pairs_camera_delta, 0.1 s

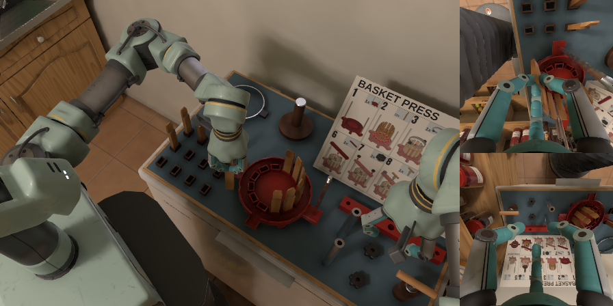R 285 139 643, 3 52 85, -43 -76 49, 44, tips 0 -30 146, 26 15 146, -26 15 147. L -1 31 895, 2 52 85, 15 -85 51, 4, tips 0 14 148, 7 -4 146, -8 -4 147. Base. Camera 990, -3 -52 -85

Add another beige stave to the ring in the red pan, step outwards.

R: position x=+0 y=+0 z=+0 thumb thumb_x=+0 thumb_y=+1 thumb_z=-1 index index_x=+0 index_y=+1 index_z=+0 middle middle_x=+0 middle_y=+0 middle_z=-1 | L: position x=+70 y=+27 z=-21 rotation rx=+0.3 ry=+12.2 rz=+18.9 grip=-4 thumb thumb_x=+0 thumb_y=-12 thumb_z=-5 index index_x=-4 index_y=+10 index_z=-5 middle middle_x=+3 middle_y=+9 middle_z=-4 | base forward=+0 left=+0 turn_left=+0.0
